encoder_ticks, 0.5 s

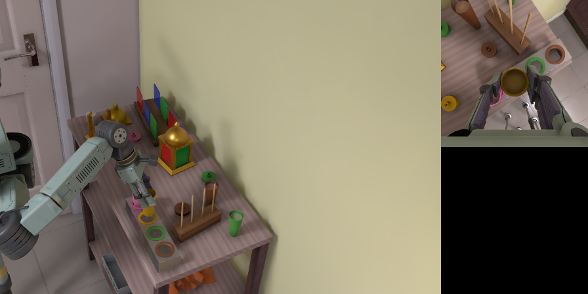R joints 106 104 -57 124 -80 95 57, 556 -265 147, 34 -22 -92, -56 -83 -1, 44. Torso joints 575. Base. Camera 117 -1295 1288, 42 64 -64, 87 -49 8
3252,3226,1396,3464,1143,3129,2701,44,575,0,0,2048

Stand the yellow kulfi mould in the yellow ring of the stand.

3259,3219,1391,3475,1140,3128,2700,40,575,0,0,2048
